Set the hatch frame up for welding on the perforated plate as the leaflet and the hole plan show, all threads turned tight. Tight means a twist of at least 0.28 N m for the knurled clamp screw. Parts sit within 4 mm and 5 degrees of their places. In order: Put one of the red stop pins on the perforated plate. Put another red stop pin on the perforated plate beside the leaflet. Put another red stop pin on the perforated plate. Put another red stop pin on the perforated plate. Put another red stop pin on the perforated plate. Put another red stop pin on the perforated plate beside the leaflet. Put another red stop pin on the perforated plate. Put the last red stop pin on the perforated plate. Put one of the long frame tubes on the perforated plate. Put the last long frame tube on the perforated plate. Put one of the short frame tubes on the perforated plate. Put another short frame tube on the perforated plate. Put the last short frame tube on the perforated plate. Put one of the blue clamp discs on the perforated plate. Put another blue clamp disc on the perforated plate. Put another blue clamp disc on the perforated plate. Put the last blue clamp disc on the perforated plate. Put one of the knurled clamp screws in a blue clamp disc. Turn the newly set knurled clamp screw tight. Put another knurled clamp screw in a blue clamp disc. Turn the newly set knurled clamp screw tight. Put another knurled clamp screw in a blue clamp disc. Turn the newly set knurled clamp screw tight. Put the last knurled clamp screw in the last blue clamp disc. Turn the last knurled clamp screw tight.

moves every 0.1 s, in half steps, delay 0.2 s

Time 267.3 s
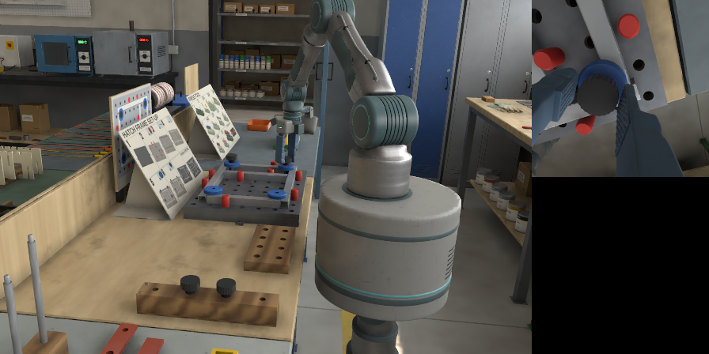C518 R521628695500600500569500572046e543500627

R497496503500464500500
R493496507500430500500
R485498507500400500500
R479498503501380502500
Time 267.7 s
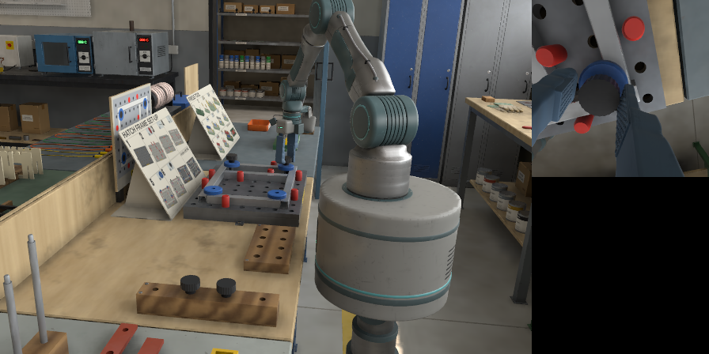C518 R520628695500600500561500579046e543500627

R476498498501372502500
R477496492500372500500
R479496488500372500500
R481498483500372500500
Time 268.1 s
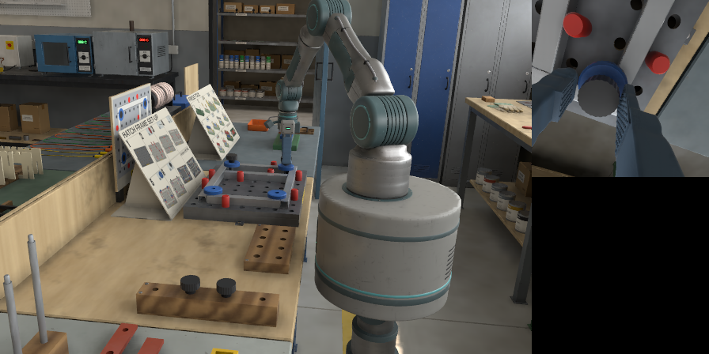C518 R515628696500600500478500597046e540502627

R485498479501372503500
R490496476500372500500
R496496474500372500500
R499496475500372500500
